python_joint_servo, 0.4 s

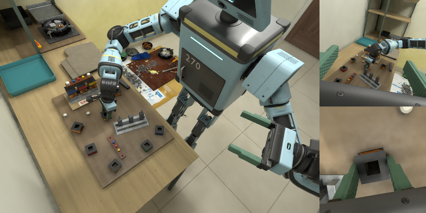R joints 68 40 -77 95 -125 78 60, 494 -223 860, 20 -2 -98, -9 -100 0, 46. L joints 27 51 30 120 -52 77 -29, 343 313 1305, 33 -94 -7, -94 -33 -1, 110. Torso joints 507. Base. Camera 683 326 1709, -44 -40 -81, -76 64 10
right.servo_j([1.184, 0.705, -1.340, 1.659, -2.185, 1.358, 1.044])
right.gripper.move(0.046)
left.servo_j([0.469, 0.894, 0.524, 2.098, -0.910, 1.336, -0.503])
left.gripper.move(0.110)
torso.move(0.507)
base.move(0.000, 0.000, 0.000)

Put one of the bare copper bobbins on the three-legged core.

right.servo_j([1.209, 0.720, -1.318, 1.703, -2.161, 1.402, 1.071])
right.gripper.move(0.035)
left.servo_j([0.468, 0.893, 0.525, 2.099, -0.910, 1.336, -0.503])
